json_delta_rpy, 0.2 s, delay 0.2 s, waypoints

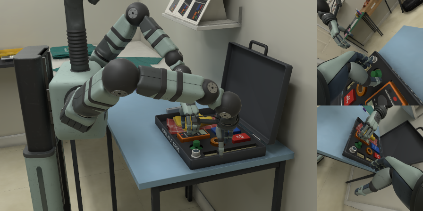R 497 -279 937, 0 1 -100, 26 97 1, 75, tips 13 -5 104, 17 83 105, 3 83 106, -11 84 102. L 417 -63 899, -5 -2 -100, -26 97 -1, 47, tips 12 -10 105, 18 -69 106, 3 -69 106, -10 -70 102. Base. Camera 256 -1297 1484, 5 93 -37, 100 -6 -2

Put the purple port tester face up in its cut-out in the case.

{"right": {"position": {"x": 0.1, "y": -0.6, "z": -0.3}, "rotation": {"roll": -0.1, "pitch": 0.1, "yaw": -0.2}, "thumb": {"thumb_x": -0.1, "thumb_y": -0.5, "thumb_z": -0.2}, "index": {"index_x": -0.1, "index_y": 0.0, "index_z": 0.0}, "middle": {"middle_x": 0.0, "middle_y": 0.2, "middle_z": 0.0}, "ring": {"ring_x": 0.0, "ring_y": 0.2, "ring_z": 0.0}}, "left": {"position": {"x": -23.7, "y": 95.9, "z": -0.3}, "rotation": {"roll": 0.2, "pitch": 0.8, "yaw": -0.6}, "grip": 0.59, "thumb": {"thumb_x": 0.1, "thumb_y": 0.7, "thumb_z": 0.0}, "index": {"index_x": 0.0, "index_y": -0.5, "index_z": 0.0}, "middle": {"middle_x": 0.0, "middle_y": -0.4, "middle_z": 0.0}, "ring": {"ring_x": 0.0, "ring_y": -0.5, "ring_z": 0.0}}, "base": {"forward": 0.5, "left": -0.2, "turn_left": 0.0}}
